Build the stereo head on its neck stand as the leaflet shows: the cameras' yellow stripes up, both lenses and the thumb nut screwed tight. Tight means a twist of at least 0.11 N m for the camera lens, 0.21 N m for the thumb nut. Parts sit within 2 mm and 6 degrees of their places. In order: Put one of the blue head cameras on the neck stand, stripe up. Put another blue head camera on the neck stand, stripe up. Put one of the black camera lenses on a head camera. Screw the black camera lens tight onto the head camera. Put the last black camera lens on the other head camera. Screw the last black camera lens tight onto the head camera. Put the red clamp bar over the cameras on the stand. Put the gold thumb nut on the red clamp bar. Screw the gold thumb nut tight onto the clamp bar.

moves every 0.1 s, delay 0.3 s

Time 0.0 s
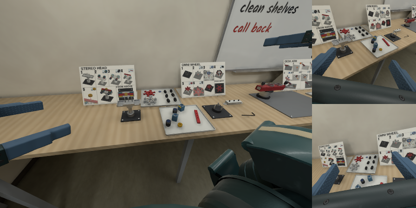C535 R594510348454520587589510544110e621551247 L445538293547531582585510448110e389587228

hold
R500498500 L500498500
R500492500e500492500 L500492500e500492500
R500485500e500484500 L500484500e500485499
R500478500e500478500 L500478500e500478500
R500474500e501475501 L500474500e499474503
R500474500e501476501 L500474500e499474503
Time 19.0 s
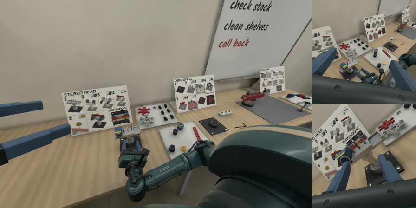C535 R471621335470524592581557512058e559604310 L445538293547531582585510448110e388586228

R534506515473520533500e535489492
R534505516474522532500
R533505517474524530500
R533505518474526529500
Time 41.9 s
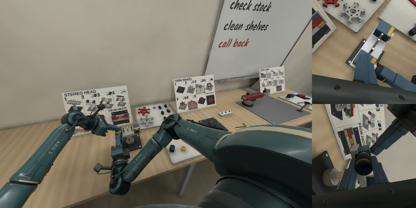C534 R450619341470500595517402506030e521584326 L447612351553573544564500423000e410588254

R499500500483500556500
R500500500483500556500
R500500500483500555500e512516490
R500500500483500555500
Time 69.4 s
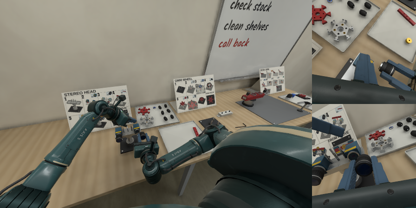C535 R478619345471514595596510528030e561593321 L470604359553573543564500423000e423583264

hold
hold
hold
R500499502 L501509500
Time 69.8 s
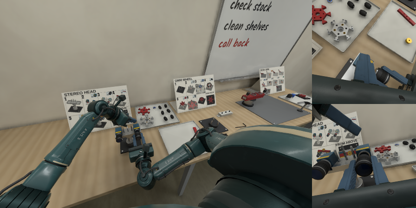C535 R474619345470500595595499530030e556595321 L470604359553573544564500423000e423583264

R500499504 L501516499500501500500
R499500505 L501517499
L500513500
R499500502 L500510500
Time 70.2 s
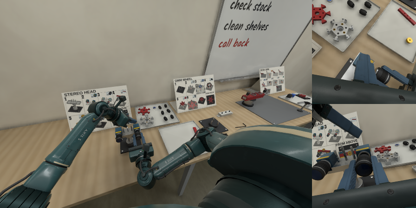C535 R474619346470501595595499530030e556595321 L471607359553573543563500423000e423584264

L500507500
R500500502 L500505500
R500500502
R499500503
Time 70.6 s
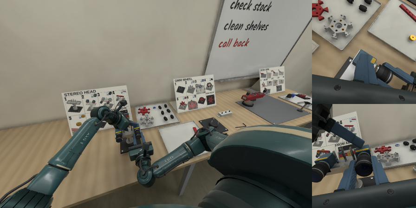C535 R474619347470501595595499530030e556594321 L471611359553573543563500422000e424586263

R499500503
R499500503
R499500503499500504500
R500500502494501522500
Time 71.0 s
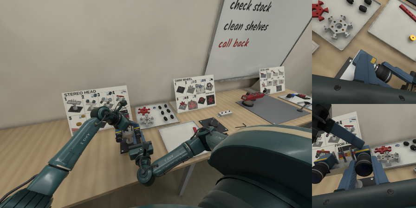C534 R474619348470501595595499530030e556594322 L471611359553573544563500422000e424586263

R500500502488501541500e504508492
R500500501485500551500
R500500501484500552500
R500500501484500552500e506510488
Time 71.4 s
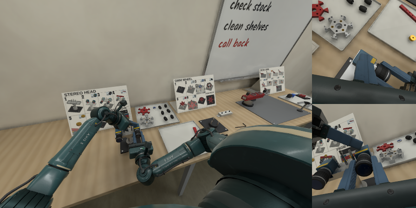C534 R473619348470501595591531528030e557596320 L471611359553573544563500422000e424586263

R500500501484501552500
R500500501483501553500
R500500501484500553500e505508489
R500500501484500552500
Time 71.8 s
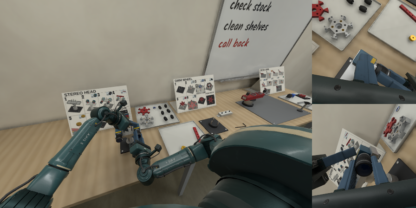C534 R473619348470501596541590512030e560601315 L471612359553573544563500422000e424586263

R500500501483500552500
R500500501483500552500e504508488
R500501501484500552500
R500501501484500552500
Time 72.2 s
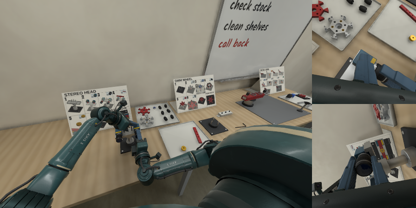C534 R473619348470502595465593487030e562605309 L471612359553572544563500422000e424586263

R500501501483500552500e503507488
R500500501483500553500
R500500501483500552500
R500500501483500552500e502506488
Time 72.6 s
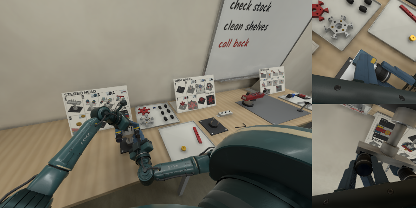C534 R473619348469501595412537471030e564608304 L471612359553572544563500422000e424586263

R500500500484500552500
R500500500484500553500
R500500500484499553500e501506488
R500500500484499552500
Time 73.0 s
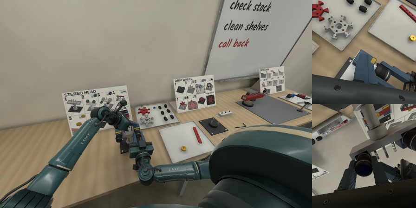C534 R473619348469501595414457473030e565611297 L471612359553572544563500422000e424586263

R500500500485500548500
R500500498490500531500e500503492
R501500496
R501500496500500502500
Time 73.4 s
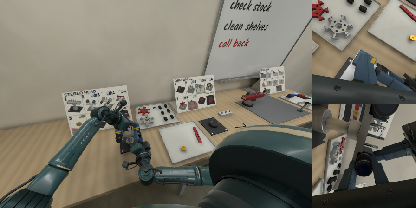C534 R473619348469501595461409488030e565613293 L471611359553573544563500422000e424586263

hold
hold
R501500497500500500515
R501500497500500500510
hold
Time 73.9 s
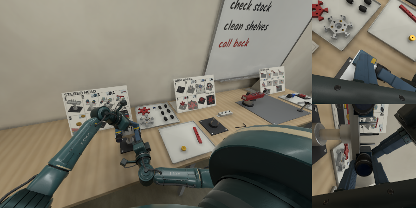C535 R473619348469501595479402494030e565614291 L471611359553573543563500422000e424586263

hold
hold
hold
R500500502507500477500
R500500503514501455500e499495513
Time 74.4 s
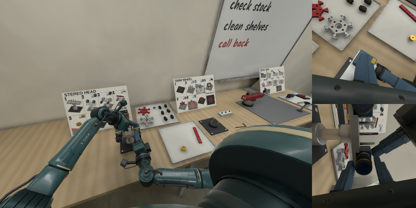C534 R473619347469501595479402494040e565614291 L471612359553573544563500422000e424586263

R499500502517501446500
R500501501517500446500
R500501501517500446500e500493515
R500500501517500446500
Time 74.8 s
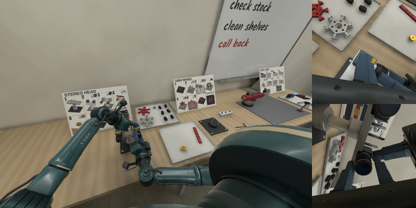C534 R473619348470501595441421482040e565613293 L471611359553573544563500422000e424586263

R500501501516501446500e498492515
R500500500516501446500
R500500501517500445500
R500501501517500446500e498492515
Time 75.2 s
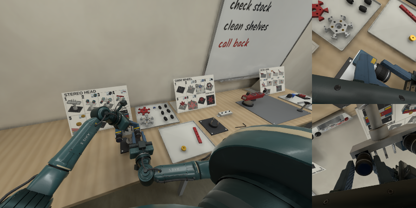C534 R473619348470501595405505470040e564609301 L471611359553573544563500422000e424586263

R500501500517500446500
R499500500516500446500
R500500501516500446500e496490514
R500500501517500446500
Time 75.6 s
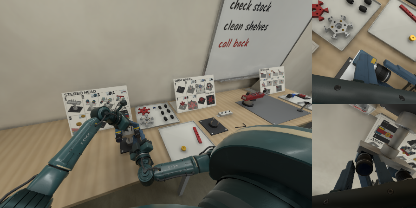C534 R473619348470500595440578481040e563606307 L471611359553572544563500422000e424586263

R500500501517500446500
R500501500517500446500e494491513
R500501500517500446500
R500500501517500446500
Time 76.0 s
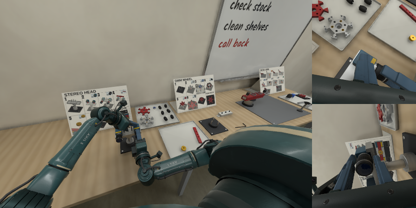C534 R473619348470501595516599504040e562602312 L471612359553573544563500422000e424586263

R500500501516500446500e492489513
R499500501517500446500
R499500501517500446500
R500501500517500446500e491488512
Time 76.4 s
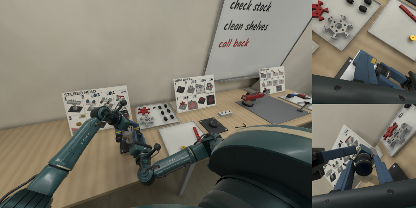C534 R474619348470501595581553525040e559598318 L471611359553573544563500422000e424586263

R500500500517500446500
R500500501517500446500
R500501501516501446500
R500500500517501446500e487486512
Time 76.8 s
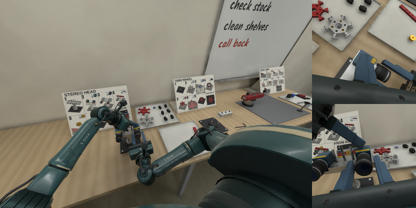C534 R474619348470500595591472529040e555593323 L471612359553573544563500422000e424586263

R499500500517500446500
R499500501516500446500
R500501501516500446500
R500501500515500449494e486484510
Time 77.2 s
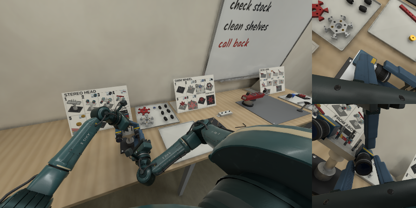C534 R474619348470500595540409513040e550587328 L471612359553573544563500422000e424586263

R500500500510500468500
R500500501504500488494
R500501501500500498494
hold
